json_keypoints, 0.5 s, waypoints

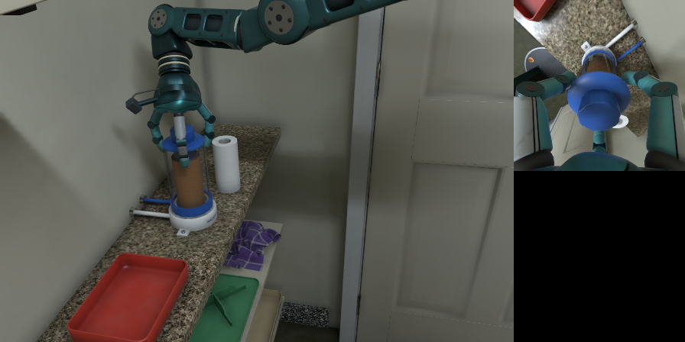R 614 41 170, 0 0 -100, 59 -81 0, 80, tips 0 -49 152, 42 24 152, -41 24 152. Base. Camera 60 717 608, 43 -75 -50, -88 -47 -5
{"arm": {"points": [614.1, 40.3, 290.3, 585.0, 81.0, 170.3, 643.8, 0.1, 170.3], "thumb": [0.0, -49.0, 152.2], "index": [41.7, 24.1, 152.4], "middle": [-41.4, 23.9, 152.2]}, "base": [0.0, 0.0, 0.000]}

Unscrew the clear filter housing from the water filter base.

{"arm": {"points": [614.2, 40.4, 289.6, 597.8, 91.8, 169.5, 631.4, -11.1, 169.7], "thumb": [0.0, -53.8, 152.3], "index": [45.8, 26.7, 152.4], "middle": [-45.6, 26.6, 152.2]}, "base": [0.2, 0.0, 0.000]}
